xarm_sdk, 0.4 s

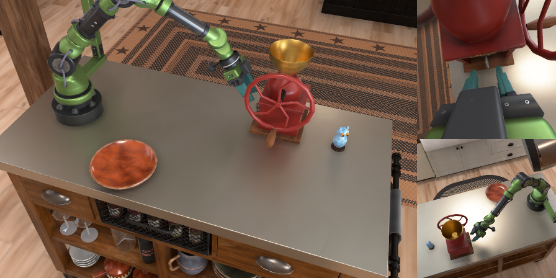R 572 175 97, 57 0 -82, 0 -100 0, 43. Camera 788 -896 927, -23 68 -69, 94 33 1
arm.set_servo_cartesian([572.5, 174.8, 96.6, -179.8, -34.8, -0.1])
arm.set_gripper_position(385)

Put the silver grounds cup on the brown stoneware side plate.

arm.set_servo_cartesian([587.5, 173.0, 65.1, -179.8, -34.8, -0.1])
